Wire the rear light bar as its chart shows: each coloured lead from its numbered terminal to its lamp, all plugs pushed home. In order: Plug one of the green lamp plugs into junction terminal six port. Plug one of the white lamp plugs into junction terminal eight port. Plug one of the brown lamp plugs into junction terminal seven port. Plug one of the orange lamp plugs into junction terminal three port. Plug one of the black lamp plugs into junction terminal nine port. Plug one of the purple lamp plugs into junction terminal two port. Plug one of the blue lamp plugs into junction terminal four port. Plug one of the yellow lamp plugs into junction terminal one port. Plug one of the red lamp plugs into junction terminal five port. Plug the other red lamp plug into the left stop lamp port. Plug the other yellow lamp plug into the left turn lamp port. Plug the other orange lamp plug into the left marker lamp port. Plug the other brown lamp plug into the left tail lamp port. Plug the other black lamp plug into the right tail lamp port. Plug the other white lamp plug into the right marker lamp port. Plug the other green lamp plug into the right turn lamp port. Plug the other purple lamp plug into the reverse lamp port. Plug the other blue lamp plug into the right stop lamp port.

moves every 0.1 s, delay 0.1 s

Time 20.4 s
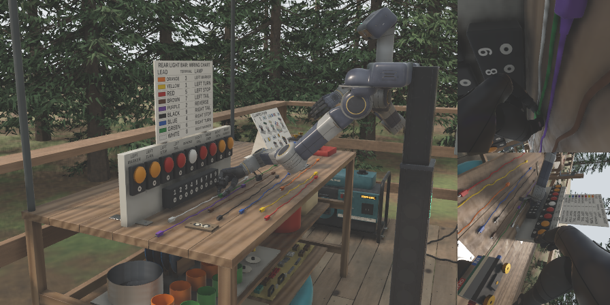C512 R616567812437571533454500411096t515488623i521606624m504606625r487607622l472604602e701571776 L493636695462561431588501452000t515465624i516442626m506456570r490460562l479461555e558586644

L501497499m500500497r500500497l500500498
L501487499
L500480498501503499500m500500497r500499497l500499498
L500480497505509495500
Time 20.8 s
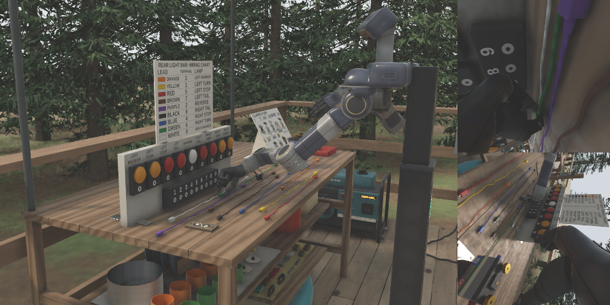C512 R616567812437571533454500411096t515488623i521606624m504606625r487607622l472604602e701571776 L493633695462562431588500452000t515465624i516442626m506456567r490460559l479461553e557586642

L501483496508515492500m500500497
L501485496509518490500
L501486496508519489500m500499498r499499499l500499499e500500466
L500486496506520489500e498496469
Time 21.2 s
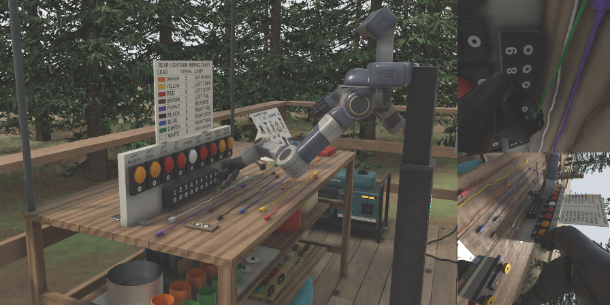C512 R616567812437571533454500411096t515488623i521606624m504606625r487607622l472604602e701571776 L493626694457574448574496433001t515465624i516442626m507456564r491459557l479460552e558588627

L500486496505521489500e498494472
L500486495503522489500r500498499l500499500
L499487493501523491500
L499491490498523494500
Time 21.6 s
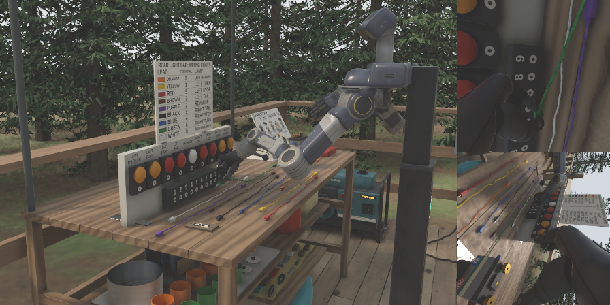C512 R616567812437571533454500411096t515488623i521606624m504606625r487607622l472604602e701571776 L493620693455584469543490410001t515465624i516442626m507455563r490457556l478458551e557584615

L498495487496523497500
L497501488496524500500
L496505489496523503500
L495508492495523506500
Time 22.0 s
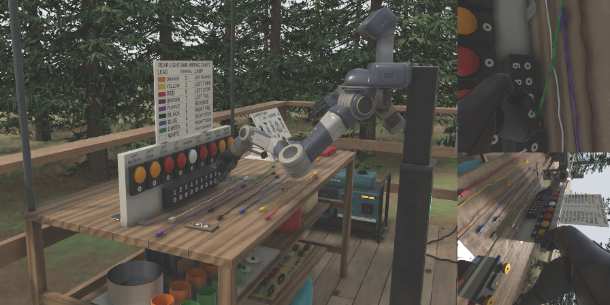C512 R616567812437571533454500411096t515488623i521606624m504606625r487607622l472604602e701571776 L492620690448583480514485402001t515465624i516442626m507455563r490457556l478458551e557581607

L494509495496523508500e500492488
L495509497497522510500
L495509497498521511500
L496509498499522511500
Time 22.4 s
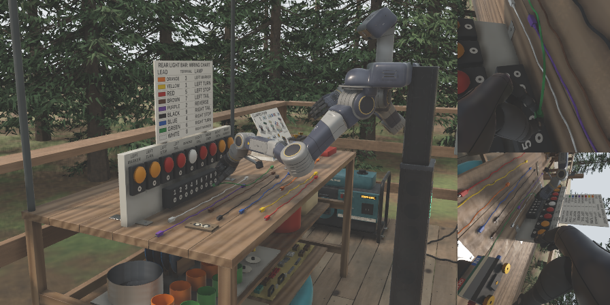C512 R616567812437571533454500411096t515488623i521606624m504606625r487607622l472604602e701571776 L488624689431573498480478404001t515465624i516442626m507455563r490457556l478458551e558578602

L495508498501522512500
L494508498502520512500
L493507499502516510500
L490505502501509505500
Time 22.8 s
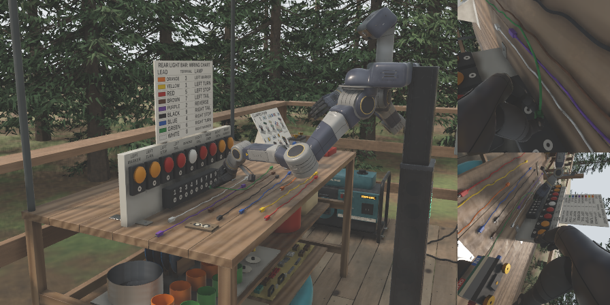C512 R616567812437571533454500411096t515488623i521606624m504606625r487607622l472604602e701571776 L485627689423562518459475412001t515465624i516442626m507455563r490457556l478458551e560579599

L490503504
hold
hold
hold
